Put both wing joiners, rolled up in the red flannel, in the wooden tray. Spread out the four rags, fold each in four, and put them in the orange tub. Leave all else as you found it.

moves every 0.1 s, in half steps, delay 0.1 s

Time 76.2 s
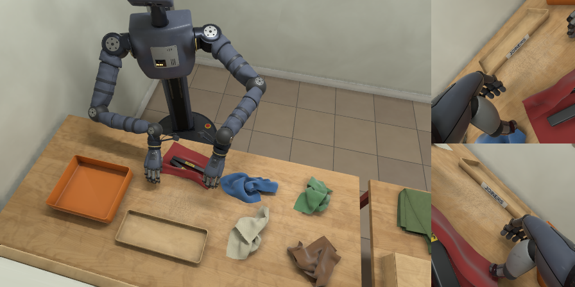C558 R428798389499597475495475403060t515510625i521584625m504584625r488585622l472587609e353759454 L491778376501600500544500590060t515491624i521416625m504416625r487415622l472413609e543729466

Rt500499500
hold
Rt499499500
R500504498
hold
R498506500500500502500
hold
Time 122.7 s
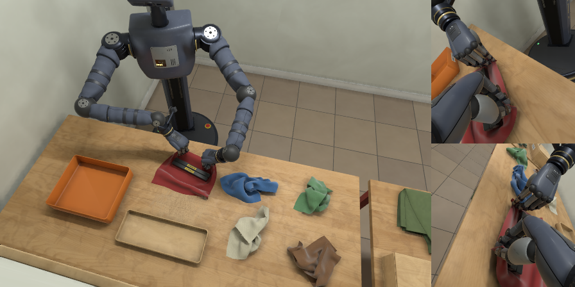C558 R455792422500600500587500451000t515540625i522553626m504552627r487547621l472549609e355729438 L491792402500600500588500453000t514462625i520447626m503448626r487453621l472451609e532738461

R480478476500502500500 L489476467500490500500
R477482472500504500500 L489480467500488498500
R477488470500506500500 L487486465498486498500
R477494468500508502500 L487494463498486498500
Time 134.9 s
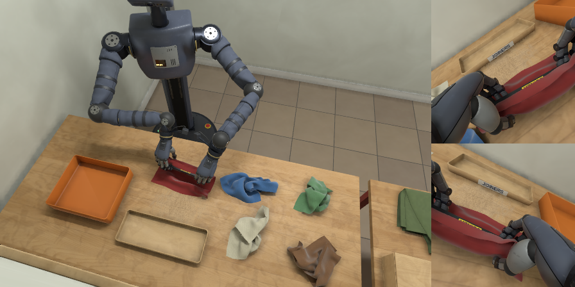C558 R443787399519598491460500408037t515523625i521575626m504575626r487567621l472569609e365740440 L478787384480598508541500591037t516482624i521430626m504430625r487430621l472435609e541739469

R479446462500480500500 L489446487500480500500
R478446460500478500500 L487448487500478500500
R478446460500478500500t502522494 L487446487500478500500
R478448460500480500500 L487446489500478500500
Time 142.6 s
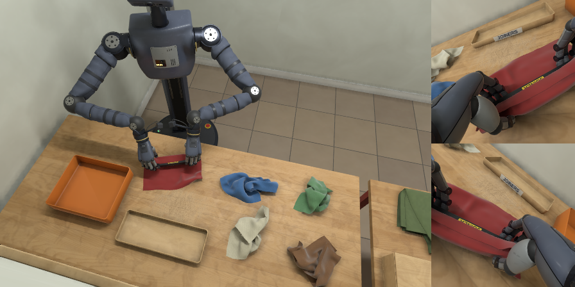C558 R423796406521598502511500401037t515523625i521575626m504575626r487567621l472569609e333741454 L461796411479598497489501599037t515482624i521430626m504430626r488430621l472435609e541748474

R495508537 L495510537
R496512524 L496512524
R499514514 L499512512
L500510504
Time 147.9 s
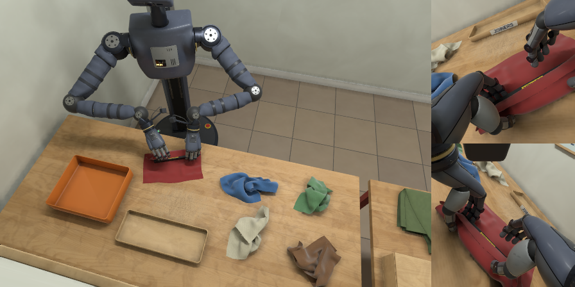C558 R434790416519597485548478415048t515515624i521579626m504579625r487579621l472580609e332740454 L460800419479598497489500599037t515482624i521430626m504430626r488430621l472435609e542751477

R514498503490488503500
R514498503490488501500
R512500503492486501500
R512502503492488501500
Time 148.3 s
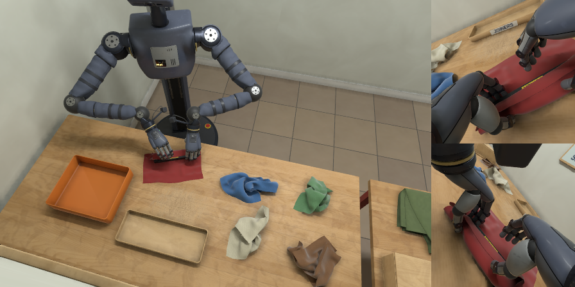C558 R437790417519596480556473422048t515515624i521579626m504579625r487579621l472580609e333740453 L460800419479598497489500599037t515482624i521430626m504430626r488430621l472435609e542751477

R516508503494492501500
R520518504498494500500
R518518502
R512514501e513506493
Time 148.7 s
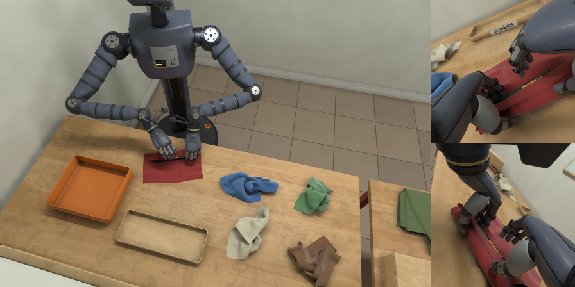C558 R440791417520595478562470427048t515515624i521579626m504579625r487579621l472580609e335742453 L460800419479598497489500599037t515482624i521430626m504430626r488430621l472435609e542751477

R506508501
R502502500498500500500
R500500500
hold
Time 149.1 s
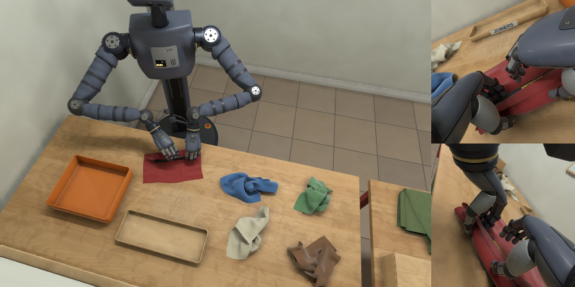C558 R442794417520595477562470428048t515515624i521579626m504579625r487579621l472580609e337743452 L460800419479598497489500599037t515482624i521430626m504430626r488430621l472435609e542751477

hold
R500500498
R499500494
R501500490502500502500
R501502486
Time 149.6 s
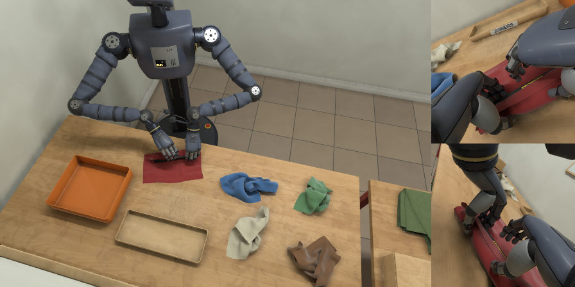C558 R442794417520595477562470428048t515515624i521579626m504579625r487579621l472580609e337743452 L460800419479598497489500599037t515482624i521430626m504430626r488430621l472435609e542751477

R501502484
R500500482
R500502482
R502502482 Lt500477495
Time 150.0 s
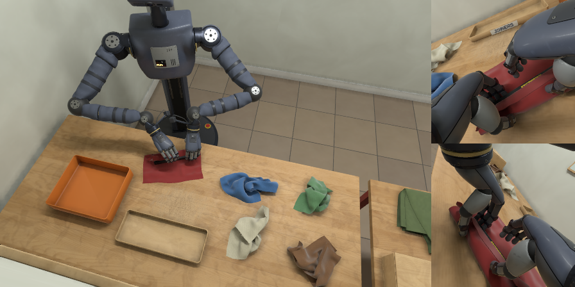C558 R442794414519596478562471427050t516513624i521579626m504579625r487579621l472580609e338742451 L460800419479598497489501599037t517482624i521429626m504430625r488431621l472435609e542751477

R502502482t499503500 L498500502
R502502480t498505500
R500504480t498506500 Lm501507498
R502504480t498507500 Li500516496r500501500
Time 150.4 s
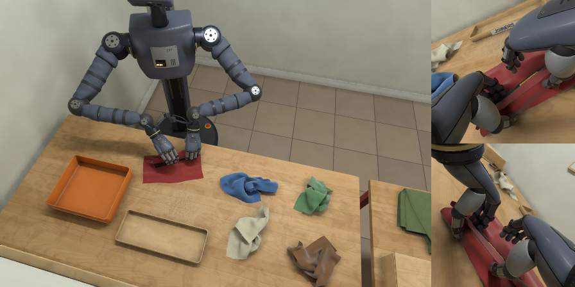C558 R443793410519596479562472427053t516511625i521579626m504579625r487579621l472580609e339741450 L460800419479598497489501599037t520480624i521427626m504430625r488432621l472435609e542751477

R500504480t498508500 Lt497478495
R498506482t498510499 Lm500507498r500501500
R499508484
R499508486t498511499 Lr500501500
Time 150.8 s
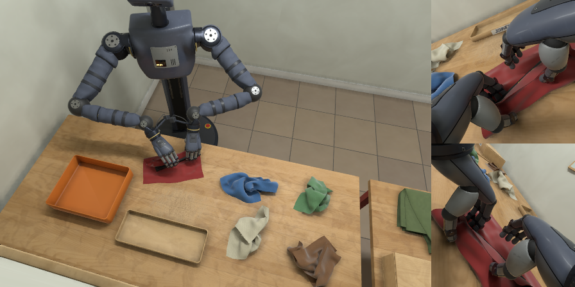C558 R443793407519596479562472427052t516511625i521579626m504579625r487579621l472580609e340740449 L460799419479598497488501599036t522479625i520426626m504430625r488433621l472435609e542751477

Rt497510499
hold
Rt497510499 Lr500501500
hold
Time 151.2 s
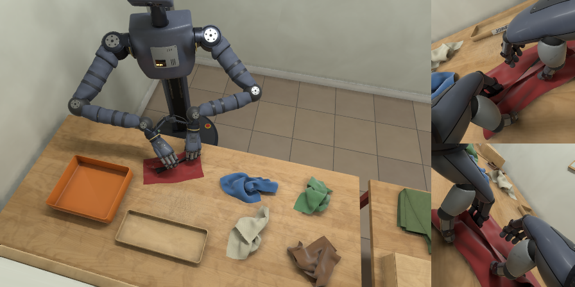C558 R443794406519596479562472427050t515514624i521579626m504579625r487579621l472580609e340740449 L460799418479598496488501599036t523479624i520425626m504431625r488434621l472435609e542751477

Rt498510500
Lr500501500
hold
hold
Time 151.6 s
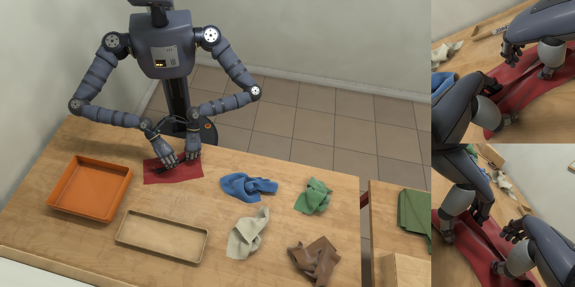C558 R443794406519596479562472427048t515515625i521579626m504579625r487579621l472580609e340740449 L460799418479598496488501599036t524478624i520425626m503431625r488435621l472435609e542751477

R498504498
R498500502496500498500t498508499 Lr500501500
R498496504
R498494504496500498500
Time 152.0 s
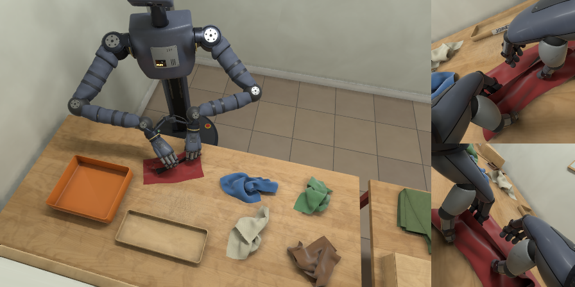C558 R442793406519596478562471427046t514518625i521579626m504579625r487579621l472580609e339740449 L460800418479598496488501599036t524478624i520425626m503431625r488436621l472435609e542751477

R498494504t501496500
Rt502493500e498494500
hold
Rt501496500
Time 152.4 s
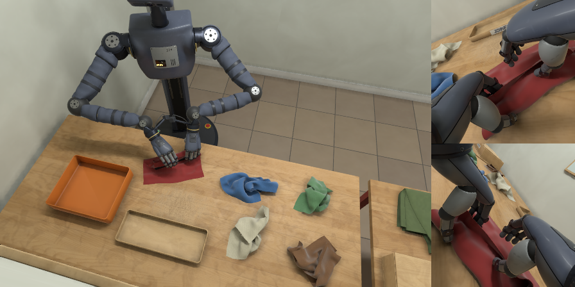C558 R442792407519595476562469428044t514519624i521579626m504579625r487579621l472580609e339740450 L460799419479598497489500599036t520480625i521427626m504431626r488435621l472435609e542751477

R500502502
hold
hold
R500500502
hold
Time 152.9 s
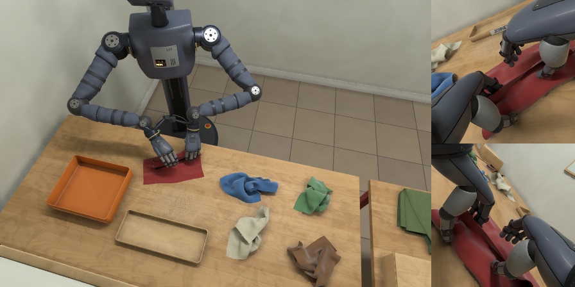C558 R442792407520595476562469428048t515516624i521579626m504579625r487579621l472580609e339740450 L460799419479598497489500599036t520480625i521427626m504431626r488435621l472435609e542751477

hold
hold
R502500496
R501500490
R503500486
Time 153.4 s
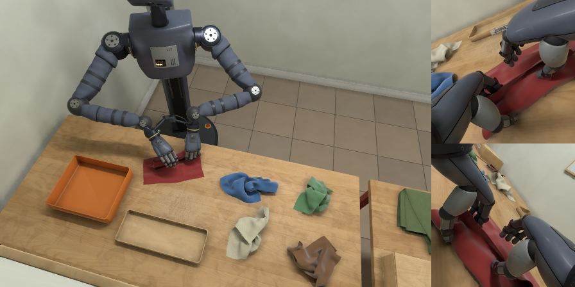C558 R442793407520595476562469428048t515516624i521579626m504579625r487579621l472580609e339740449 L460799419479598497489500599036t520480625i521427626m504431626r488435621l472435609e542751477

R505500484502502500500
R504500482
R504500480
R502500480
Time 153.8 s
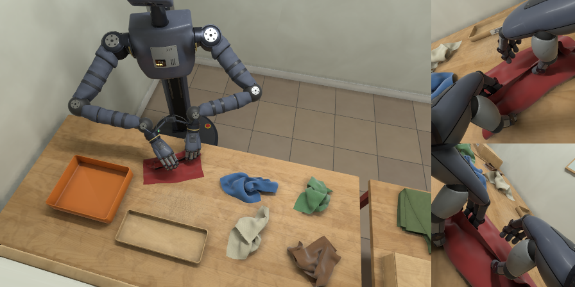C558 R443793403519595477562470427048t515516624i521579626m504579625r487579621l472580609e340739448 L460799419479598497489500599036t520480625i521427626m504431626r488435621l472435609e542751477

R502500480
R504502480
R505506484
R503510488
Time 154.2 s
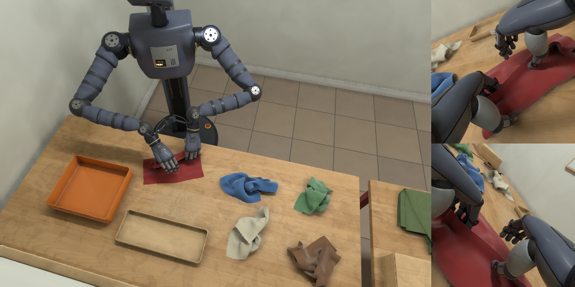C558 R444793399519595477562470427048t515516624i521579626m504579625r487579621l472580609e342739447 L460799419479598497489500599036t520480625i521427626m504431626r488435621l472435609e542751477

R501512492
R501510494
R502508496
R500504498
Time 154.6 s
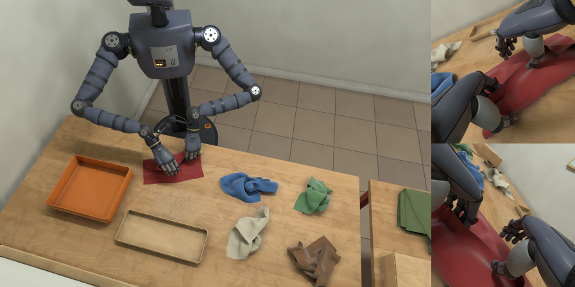C558 R444795397519595477562470427048t515516624i521579626m504579625r487579621l472580609e343740447 L460799419479598497489500599036t520480625i521427626m504431626r488435621l472435609e542751477

hold
hold
hold
hold
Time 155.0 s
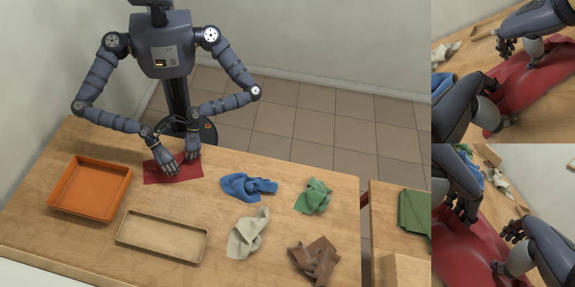C558 R444796397519595477562470427048t515516624i521579626m504579625r487579621l472580609e343740447 L460799419479598497489500599036t520480625i521427626m504431626r488435621l472435609e542751477

hold
hold
hold
hold
R498484496t500495500i500505500m500505500r500505500l500504500
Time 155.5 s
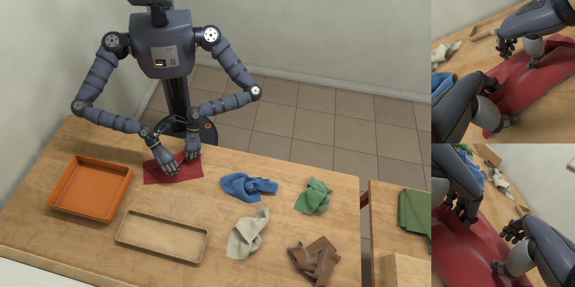C558 R444796397519595477562470427048t515516624i521579626m504579625r487579621l472580609e343740447 L460799419479598497489500599036t520480625i521427626m504431626r488435621l472435609e542751477

R495468494502498500500e495468488
R491462491502494502500l500504500
R483466491502490504500i500501500m500501500
R477476492505484506500
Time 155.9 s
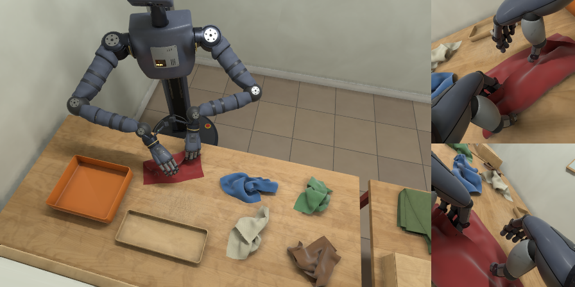C558 R443790395519596479564471429057t515511624i521583626m504584625r487584621l472585609e342735445 L460799419478598497489500599036t520480625i521427626m504431626r488435621l472435609e542751477

R473490490505480508500
R473494490505478510500
R473494490505478510500
R473494490505478508500
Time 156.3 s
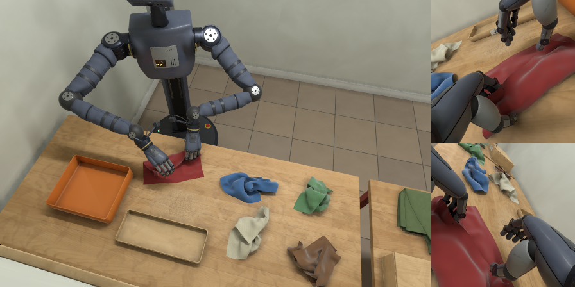C558 R437787394516597484575478438058t515511624i521583626m504584625r487584621l472585609e339724444 L460799419479598497489500599036t520480625i521427626m504431626r488435621l472435609e542751477

R473496490505478508500
R471496491505480508500
R471494489505480510500e510450495 Le500500500
R473494490505480510500e498488502
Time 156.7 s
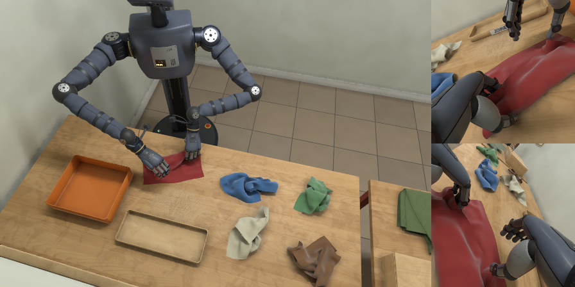C558 R430786392512599489585484450058t515511624i521583626m504584625r487584621l472585609e340710442 L460799419479598497489500599036t520480625i521427626m504431626r488435621l472435609e542751477

R475494492507478507500e490516505
R473496492507478507500
R473496492505478508500 Lt496484497i500514498m500505499r500501500
R473496492505478508500 Lt497482496i500515497m500506498
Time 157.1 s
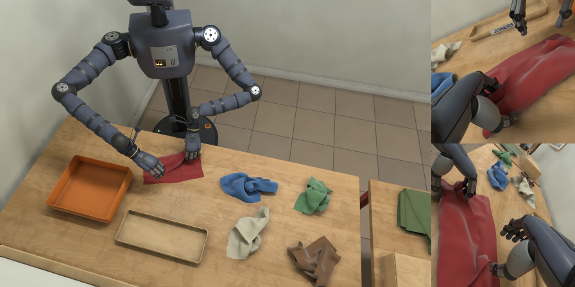C558 R425785390507600495593491464058t515511624i521583626m504584625r487584621l472585609e338710443 L460799419479598497489500599037t520480625i521427626m504431626r488435621l472435609e542750477

R473496492505478508500 Lt497479495i500516497l500501500
R475496492505480508500 Lt497477494i500517496m501507498r500502499
R479496494505482508500
R486498495503486506500
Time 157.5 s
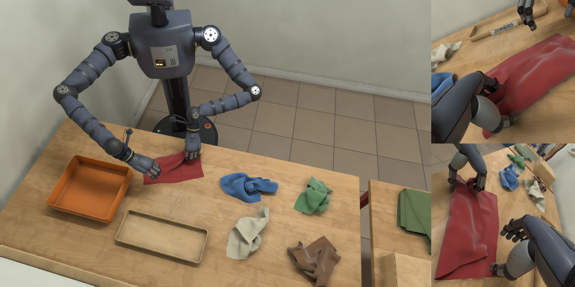C558 R419784388502600499598497478058t515511624i521583626m504584625r487584621l472585609e338714443 L460799419479598497489500599037t519481625i521427626m504431626r487435621l472436609e542750477

R490498497502492504500
R494498499502496502500
Lr500501500
hold
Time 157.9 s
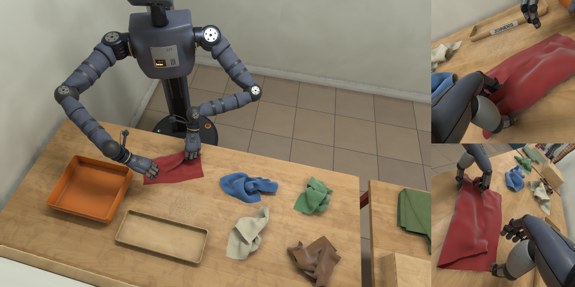C558 R417784388500600501599500484058t515511624i521583626m504584625r487584621l472585609e339715443 L460799419479598497489500599037t519481625i521427626m504431626r487435621l472436609e542750477

hold
L500500500500504500500r500502500
L500500500500506500500
L500500500500508500500
L500500500500510500500r500503499
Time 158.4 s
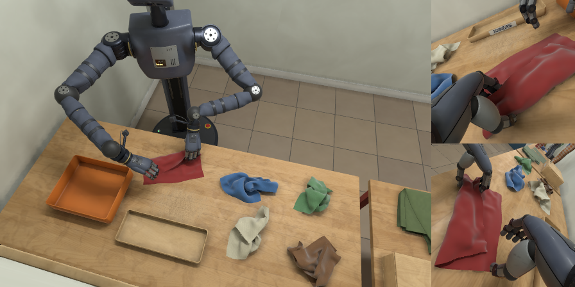C558 R417784388500600501599500484058t515511624i521583626m504584625r487584621l472585609e339715443 L460799419478598498491500600037t519481625i521427626m504431626r487434622l472436609e543750477

L500500500500512500500
L500500500500512500500
L500500500498512500500
L502500500498512500500
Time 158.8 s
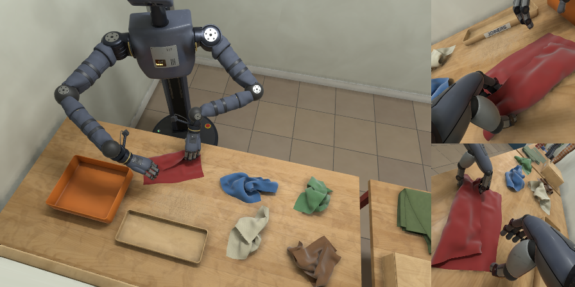C558 R417784388500600501599500484058t515511624i521583626m504584625r487584621l472585609e339715443 L460799419479598500499500600037t519481625i521428626m504431626r487435621l472436609e544749478

L502500500500512500500
L500500500500512500500
L500500500500512500500
L500500500500512500500
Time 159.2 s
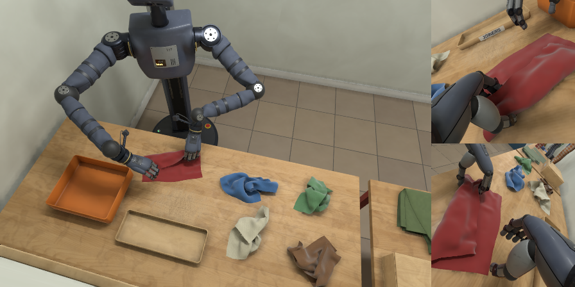C558 R417784388500600501599500484058t515511624i521583626m504584625r487584621l472585609e339715443 L460799419479598501508500600037t519481625i521428626m504431626r487435621l472436609e546747478

L500500500500510500500
L500498500500510500500
L500498500500508500500
hold
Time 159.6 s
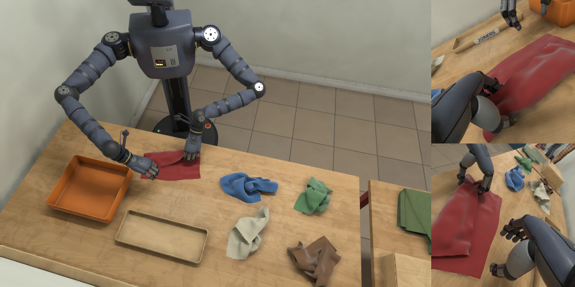C558 R417784388500600501599500484058t515511624i521583626m504584625r487584621l472585609e339715443 L460799419479598503516500599037t519481625i521428626m504431626r487435621l472436609e547746478

L500500500500502500500
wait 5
L500500502
hold
hold
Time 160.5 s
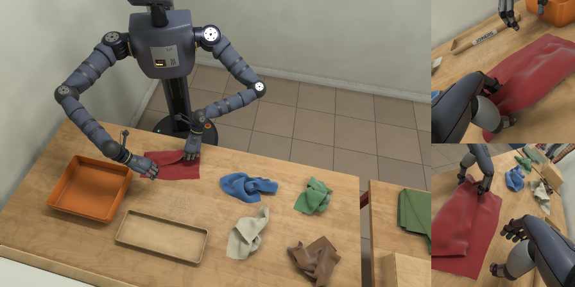C558 R417784388500600501599500484058t515511624i521583626m504584625r487584621l472585609e339715443 L460799419479598504518500598037t519481625i521428626m504431626r487435621l472436609e547745478

hold
L500500498t498479495i499514497m500506498r500501500l500498500
L502500496t497489498i499506498m500499499r500495500l500492501
L501500494t496501499i500496499m500492499r500490500l500487500
L501500494t497505500i500493500m500491500l500486500
Lt498506500i500494500m500492500r500490500l500490499
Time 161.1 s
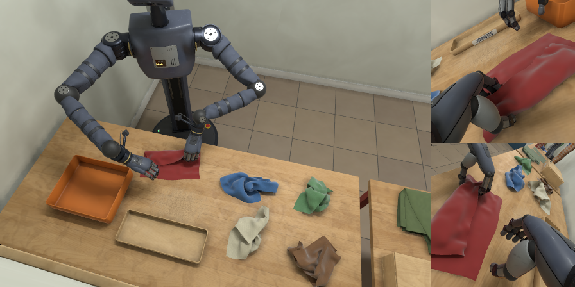C558 R417784388500600501599500484058t515511624i521583626m504584625r487584621l472585609e339715443 L460799418479598504518500598039t517481624i521426626m504428625r487430621l472428610e547745478

Lm500496500
Lt499501500i500499500m500499500
hold
L500498500t500503500i500497500m500497500r500496500l501496500
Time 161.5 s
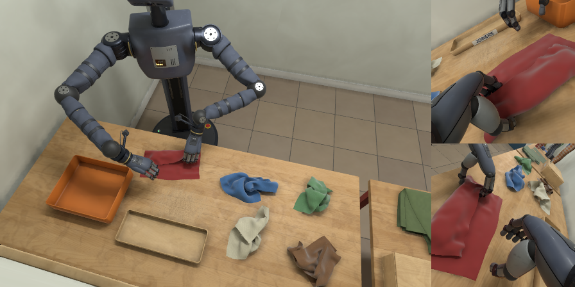C558 R417784388500600501599500484058t515511624i521583626m504584625r487584621l472585609e339715443 L460799418479598504518500598051t515486624i521420626m504420625r487420621l472419609e547745478

R498502500 L500482496t500504500m500496500
R498504500 L501464492500502500500e505478488
R498506500 L503458488498508498500l500499500e507470485
R498506502 L503462484498514496500
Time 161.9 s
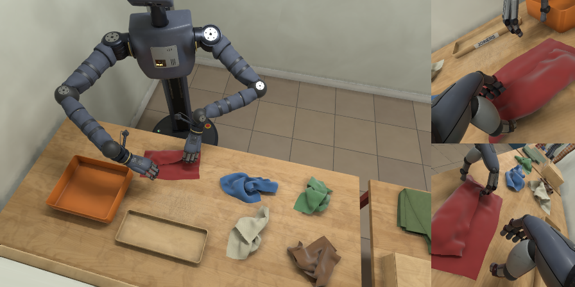C558 R417784388500600501599500484058t515511624i521583626m504584625r487584621l472585609e339715443 L460794416479598504519500598057t515489624i521417626m504417625r487416621l473415609e547743477

R498506502 L502474482498520496500
R498508502498498500500 L504486482495526494500
R498508502 L506494481495528494500
R498508502 L506494481495526494500
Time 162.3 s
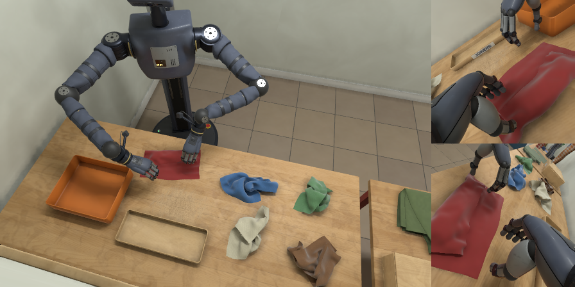C558 R416786388500600500599500485058t515511624i521583626m504584625r487584621l472585609e339716443 L461790413484599504535502594058t515490624i521417626m504417625r487416621l473414609e548738474

R498508502 L507494483495526494500
R498506502 L505494484495526494500
R498506502 L504492482495528494500
R498508502 L505494484495528492500
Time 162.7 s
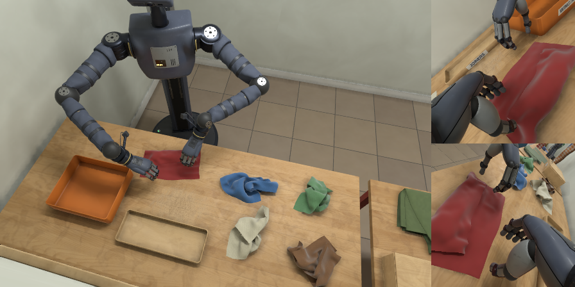C558 R416787388500600500599500485058t515511624i521583626m504584625r487584621l472585609e338717443 L463789409489599504553503585058t515490624i521417626m504417625r487416621l473414609e548734472

R498508500 L505494484495526492500
R498506500500498500500e504498498 L505494484495526494500
R498506502 L507492483495526494500
R498506502 L507494483497526494500
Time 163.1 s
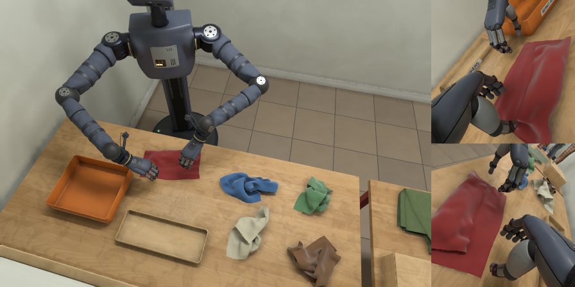C558 R415789389500600500599500486058t515511624i521583626m504584625r487584621l472585609e338717443 L464787405494600502569502572058t515490624i521417626m504417625r487416621l473414609e547730470

R498510502 L505494484497528494500
R498508502 L503494484495528494500
R498508502 L502500482495528494500
R496508502 L502506480498528496500
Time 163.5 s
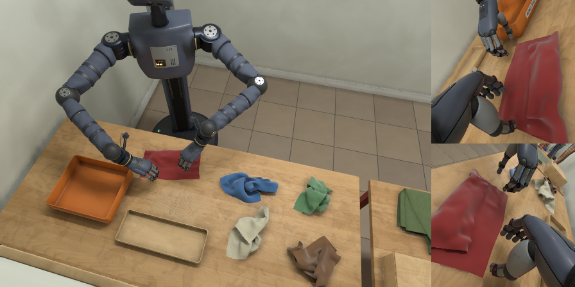C558 R415791389500600500599500486058t515511624i521583626m504584625r487584621l472585609e338718443 L465786401499600500582501557058t515490624i521417626m504417625r487416621l473414609e545728467

R498508502 L500512478498528500500
R498506500 L500518476500528500500
R498506502500498500500 L500518476500528498500
R498508502 L498516474500528500500
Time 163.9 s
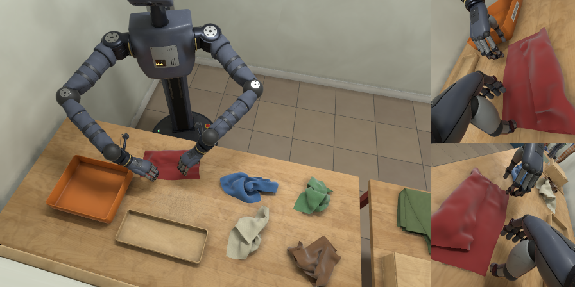C558 R414792389500600500599500486058t515511624i521583626m504584625r487584621l472585609e338719444 L465789396500600500592500538058t515490624i521417626m504417625r487416621l473414609e540731464

R498508502 L498518476500528500500
R498506502 L498518476500526500500
R498506502 L498514478498524500500
R498506502 L498512482498522500500
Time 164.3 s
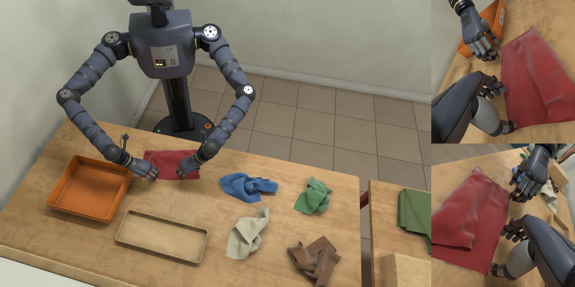C558 R414794390500600500599500486058t515511624i521583626m504584625r487584621l472585609e338720444 L465793391500600500598500519058t515490624i521417626m504417625r487416621l473414609e531734459

R500504500 L501510486500518500500
R500502500 L501508490500512498500
L499504494
hold
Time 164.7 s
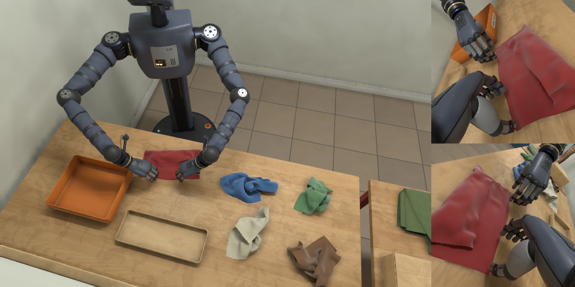C558 R414795390500600500599500486058t515511624i521583626m504584625r487584621l472585609e338720444 L465795388500600500600500507058t515490624i521417626m504417625r487416621l473414609e524735456

L500498500500500500500
hold
R500502500 L500502500
R500510500498498502500 L500510498e500498500
R500518500 L502520498
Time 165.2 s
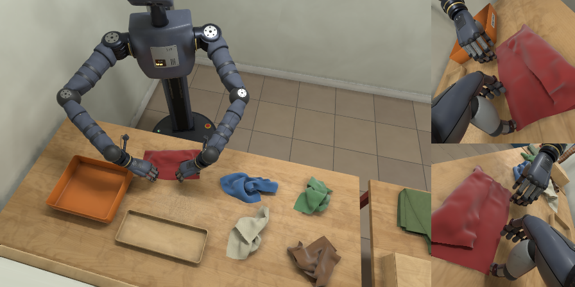C558 R414795390500600500599500487058t515511624i521583626m504584625r487584621l472585609e338721444 L465795388500600500600500507058t515490624i521417626m504417625r487416621l473414609e524735456

R500524500 L502524498
R500522500 L500524500
R500514502 L500514500
hold
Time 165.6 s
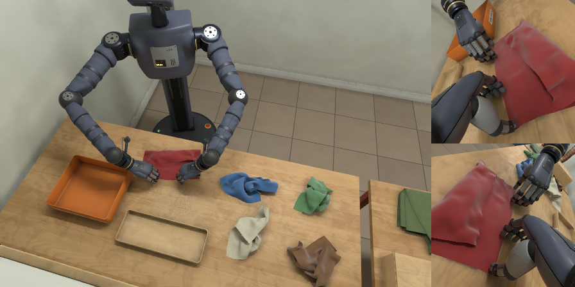C558 R414800390499600499599501487058t515511624i521583626m504584625r487584621l472585609e339723444 L465800388500600500600500507058t515490624i521417626m504417625r487416621l473414609e522736455

hold
R500500500
R500502500 L500502500
R500504500 L500504500
R500504500
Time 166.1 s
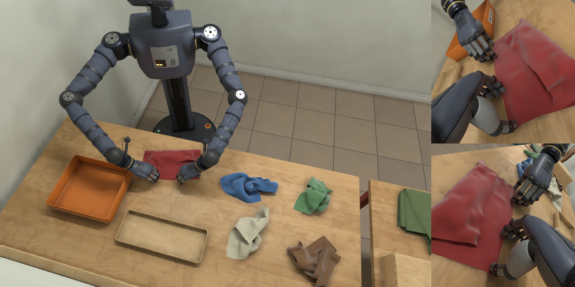C558 R414801390499600499599501487058t515511624i521583626m504584625r487584621l472585609e339724444 L465800388500600500600500507058t515490624i521417626m504417625r487416621l473414609e522737455

L500502500
R500504500 L500504500
R500506500
L500504500
L500506500
Li500499499
hold
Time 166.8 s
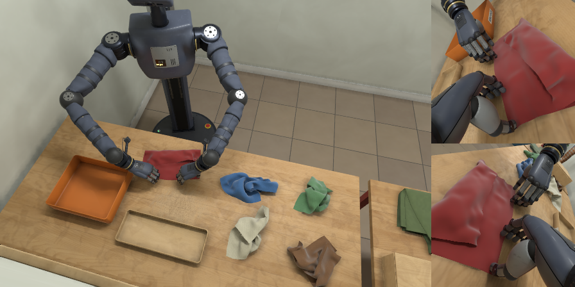C558 R414801390500600499599500487057t515511624i521583625m504584625r487584621l472585609e339724444 L465801388500600500600500507058t515490624i521418625m504417625r487416621l473414609e522737456

hold
R500506500t500506500i500495500m500495500r500495500l500495500 Lt501495500i500505500m500505500r500505500l500506500
R502506500 L496506498
R504508500m500495500r500495500l500496500 L494506499m500505500r500505500l500505500
R506508499t500504500i500495500m500495500r500495500l500496500 L494506499t500495500i500505501m500505500r500505500l500505500
